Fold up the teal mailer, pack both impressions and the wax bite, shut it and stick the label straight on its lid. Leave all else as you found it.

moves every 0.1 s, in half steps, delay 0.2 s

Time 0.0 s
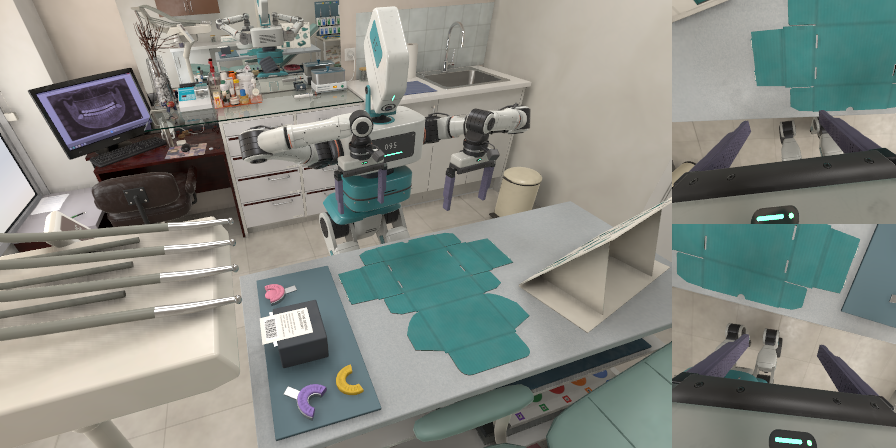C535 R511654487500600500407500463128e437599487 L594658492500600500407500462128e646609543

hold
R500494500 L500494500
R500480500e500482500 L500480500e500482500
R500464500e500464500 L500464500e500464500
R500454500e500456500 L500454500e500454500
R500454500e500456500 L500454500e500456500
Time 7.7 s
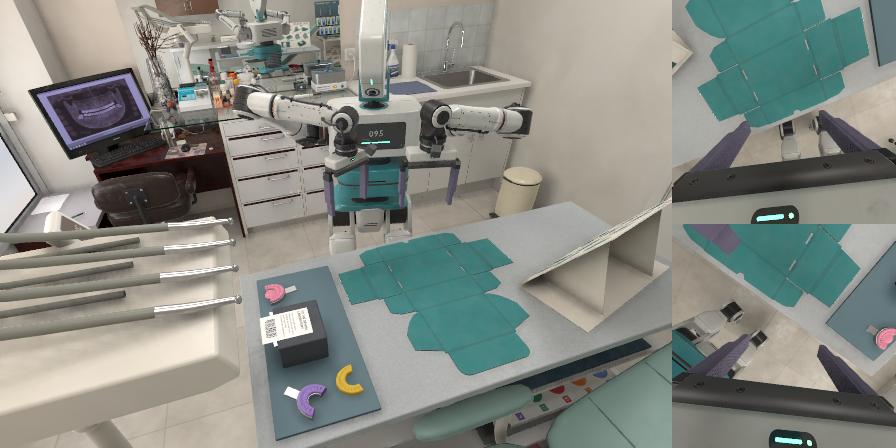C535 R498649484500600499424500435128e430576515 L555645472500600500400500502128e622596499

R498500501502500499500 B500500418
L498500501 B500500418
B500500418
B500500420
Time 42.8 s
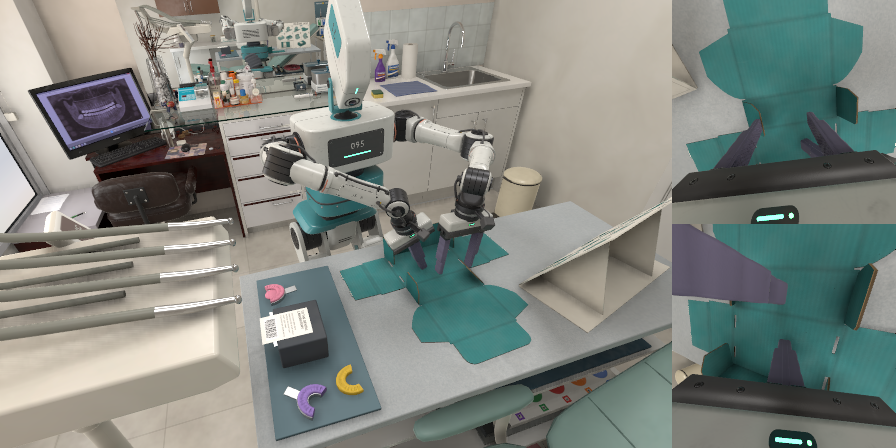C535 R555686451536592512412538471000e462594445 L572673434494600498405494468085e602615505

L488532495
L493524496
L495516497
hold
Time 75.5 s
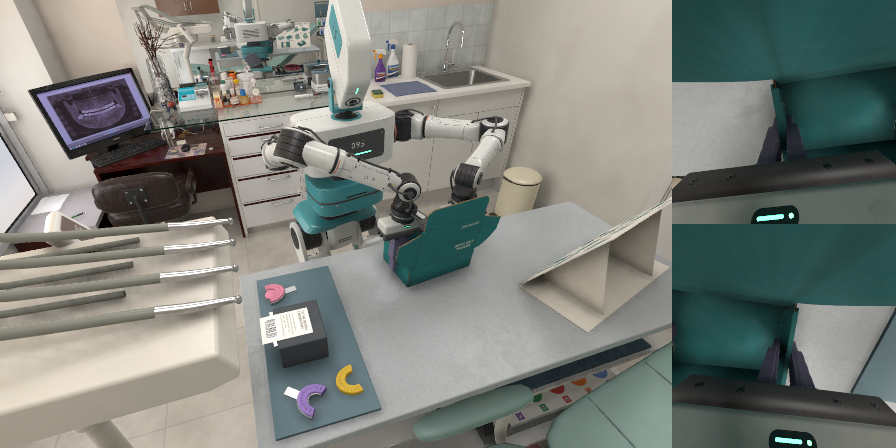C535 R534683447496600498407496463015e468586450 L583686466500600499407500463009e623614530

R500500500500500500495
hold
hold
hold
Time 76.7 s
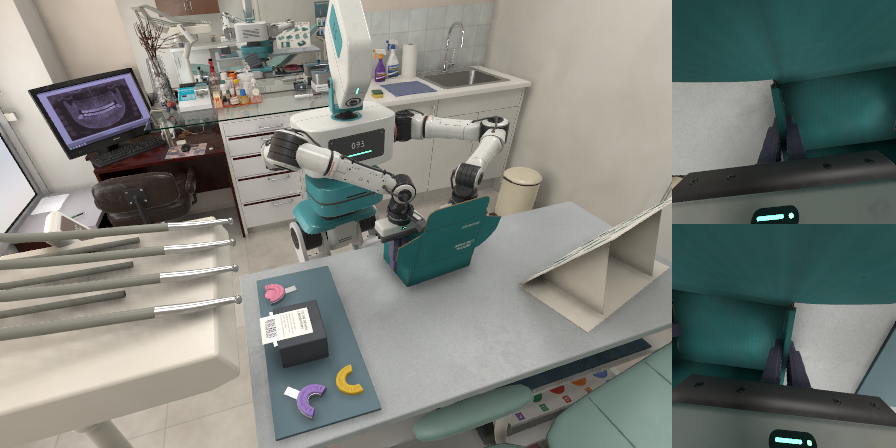C535 R534683447500600500407500463009e465587449 L583686466500600500407500463009e623614530

R498500501 L498416501
L492408502498504499500
L475428500486520495500
L454458500475536492497
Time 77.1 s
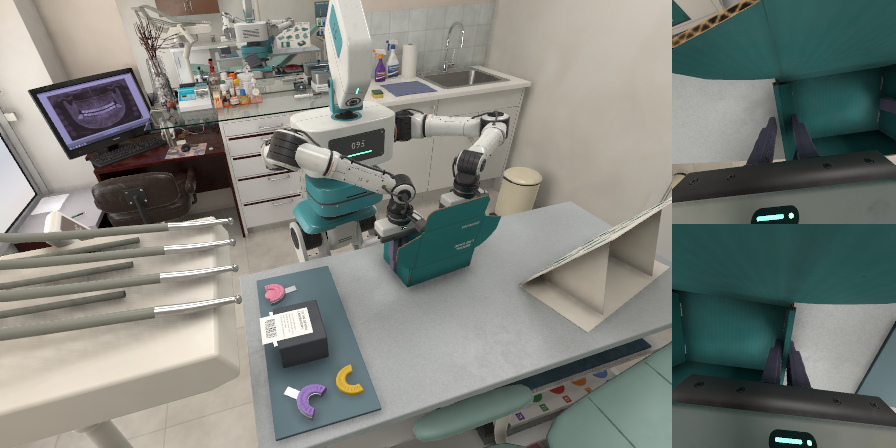C535 R534683447500600500407500463009e465587449 L583674466500600500407500463028e623609530

L442480501467544494496e508488521
L436492500464546497500
L432496501465548499500
L430496502463548501497
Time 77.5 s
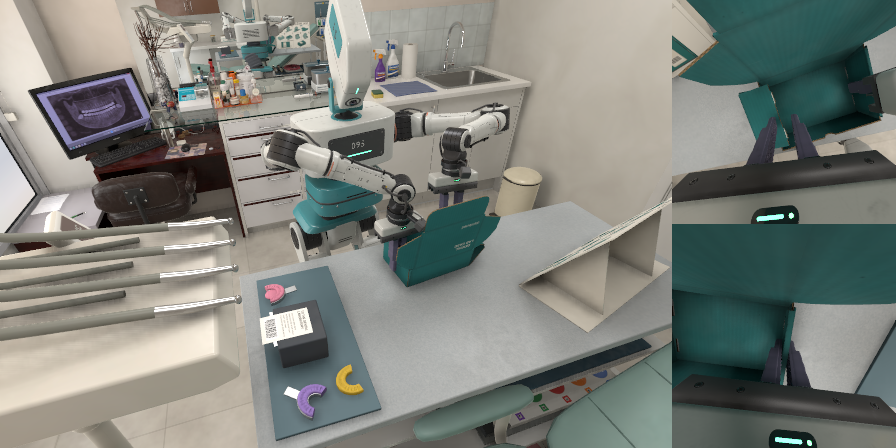C535 R534683447500600500407500463009e465586449 L574663466503598483401500485028e623604533

L428496501465548507500
L428494501465548509497
L426492493466548513500
L424490485467548515497
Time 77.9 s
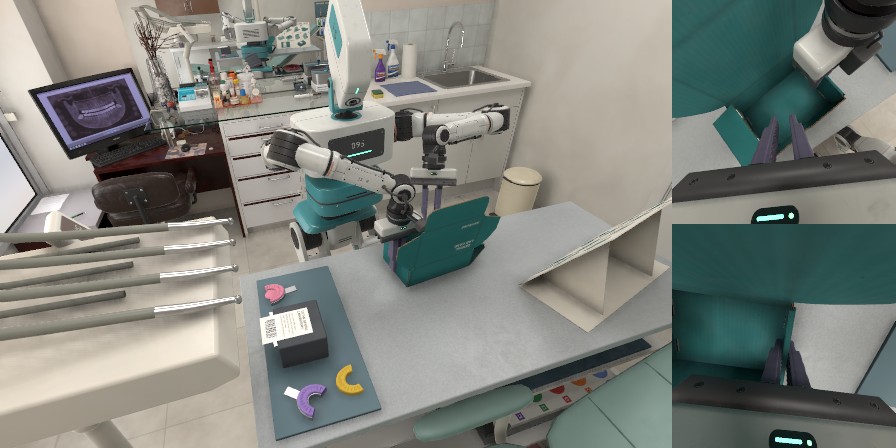C535 R534683447500600500407500463009e465586449 L559662467491590457402500521021e627607539

L425490476469544516500e505528511
L428492469475536517497e498524492
L430514463487522512500
L436538461495508505497
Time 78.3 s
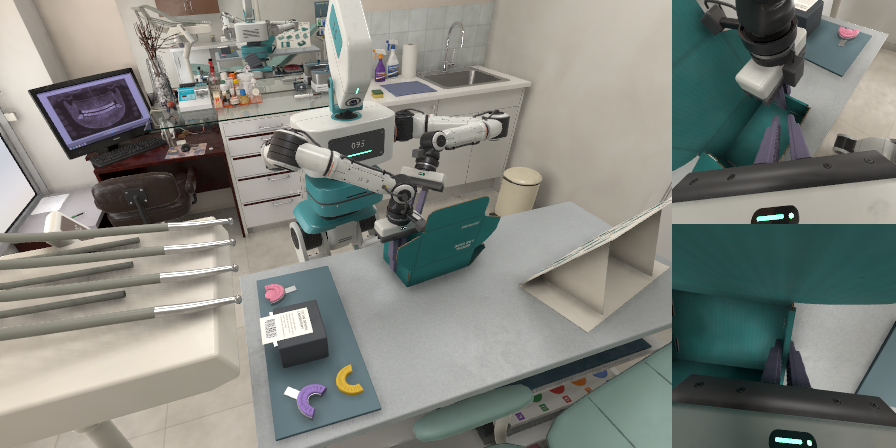C535 R534683447500600500407500463009e465587449 L545660465468577445414500551015e629614543

R499506498 L460540473
R500512500 L487532491500500500497
R500516500 L502528499
R500520500 L505536503
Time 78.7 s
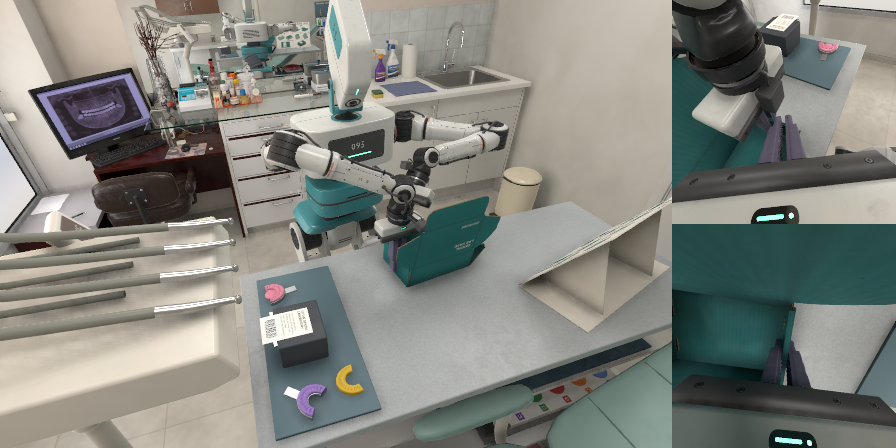C535 R534683447500600500407500463009e465587449 L530664457455570444422500563007e625620533

R500520500 L505538503
R500518500
hold
R500512500
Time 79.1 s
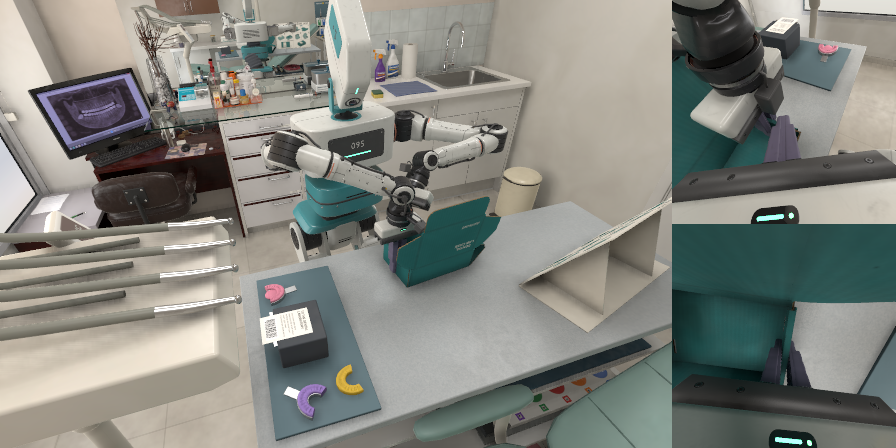C535 R534685447500600499407500463009e465588448 L529666457454567442422501563000e625622534

hold
hold
hold
R500508500502500499509 L504540501
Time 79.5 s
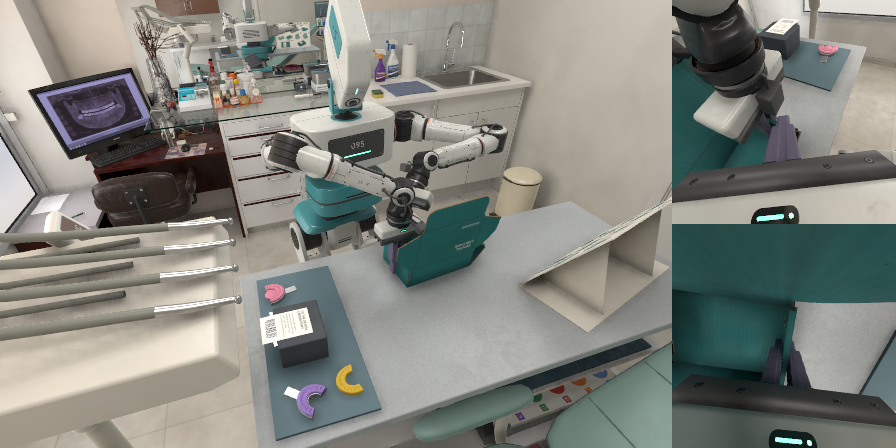C535 R534686447500600499407500463009e466588448 L529666457454566441422501563000e625622534

L504544501
hold
hold
hold
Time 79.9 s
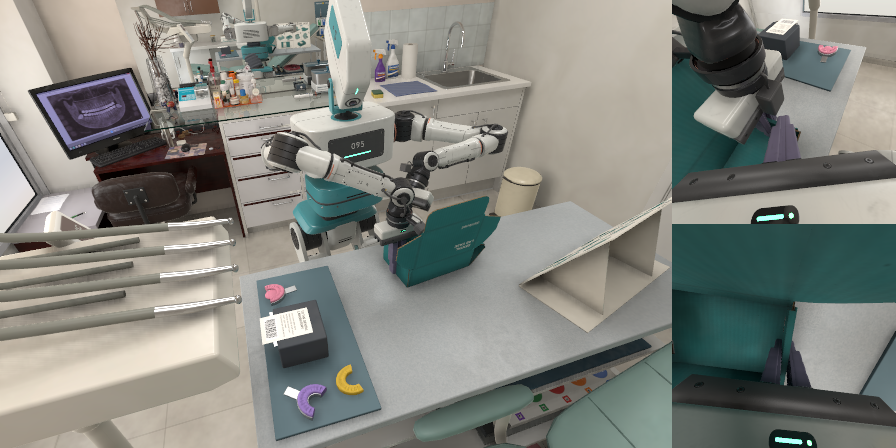C535 R534686447500600499407500463009e465588448 L529666457454566441422501563000e626622534

hold
hold
hold
hold
